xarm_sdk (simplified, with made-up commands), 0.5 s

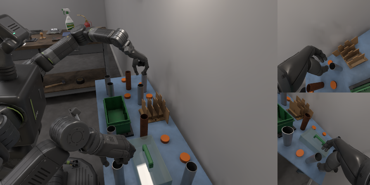R 408 -347 173, 0 0 -100, 98 17 0, 51, tips 15 13 124, 24 80 126, 6 80 125, -10 41 66, -22 39 59. L 614 113 228, -1 0 -100, -100 0 1, 17, tips 15 -31 124, 24 -63 126, 6 -63 125, -10 -40 66, -21 -39 60. Base. Camera 398 -667 659, 21 79 -57, 97 -26 0
right.set_servo_cartesian([408.0, -346.8, 173.3, -179.8, 0.0, 100.0])
right.set_gripper_position(456)
right.move_thumb(15.1, 13.3, 124.3)
right.move_index(23.9, 79.9, 125.6)
right.move_middle(6.0, 79.8, 125.3)
right.move_ring(-9.9, 40.7, 66.1)
right.move_little(-21.6, 38.6, 59.5)
left.set_servo_cartesian([613.9, 113.4, 228.4, 179.5, 0.0, -90.0])
left.set_gripper_position(151)
left.move_thumb(15.2, -30.8, 124.3)
left.move_index(23.7, -62.9, 125.5)
left.move_middle(6.1, -62.8, 125.4)
left.move_ring(-9.8, -40.2, 66.3)
left.move_little(-20.9, -38.6, 59.8)
base.move(0.0, 0.0, 0.0)

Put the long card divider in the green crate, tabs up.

right.set_servo_cartesian([408.0, -347.2, 169.7, -179.9, 0.0, 100.0])
right.set_gripper_position(460)
right.move_thumb(14.8, 12.7, 124.4)
right.move_middle(6.0, 80.0, 125.4)
right.move_ring(-9.9, 40.8, 66.2)
right.move_little(-21.1, 38.6, 59.3)
left.set_servo_cartesian([698.6, 37.1, 181.5, 179.9, 0.0, -90.0])
left.set_gripper_position(152)
left.move_thumb(15.3, -30.8, 124.5)
left.move_index(23.8, -62.8, 125.2)
left.move_middle(6.0, -63.0, 125.5)
left.move_ring(-9.8, -40.4, 66.5)
left.move_little(-21.4, -38.6, 59.7)
base.move(0.1, -0.1, 0.0)
